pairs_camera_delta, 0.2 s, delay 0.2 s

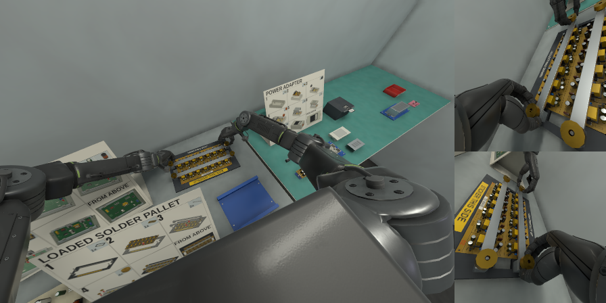R -3 -44 818, 0 57 82, -99 -10 6, 24, tips 12 21 104, 20 57 105, 5 57 105, -8 34 55, -18 33 49. L -279 60 745, 0 56 83, -16 82 -55, 23, tips 13 -22 104, 20 -57 105, 5 -58 105, -8 -35 47, -18 -35 43. Base. Camera 1498, 0 -56 -83

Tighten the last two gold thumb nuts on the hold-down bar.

R: position x=+0 y=+1 z=+0 rotation rx=-0.1 ry=+11.2 rz=+15.6 grip=-18 thumb thumb_x=+2 thumb_y=+13 thumb_z=-3 index index_x=+0 index_y=-5 index_z=-1 middle middle_x=+0 middle_y=-5 middle_z=-1 ring ring_x=+0 ring_y=+0 ring_z=-4 little little_x=+1 little_y=+0 little_z=-3 | L: position x=+1 y=+1 z=+0 rotation rx=-0.4 ry=-23.3 rz=-34.4 grip=+10 thumb thumb_x=+0 thumb_y=+6 thumb_z=+0 index index_x=+0 index_y=-5 index_z=+0 middle middle_x=+0 middle_y=-4 middle_z=+0 ring ring_x=-1 ring_y=+1 ring_z=+5 little little_x=+0 little_y=+1 little_z=+3 | base forward=+0 left=+0 turn_left=+0.0
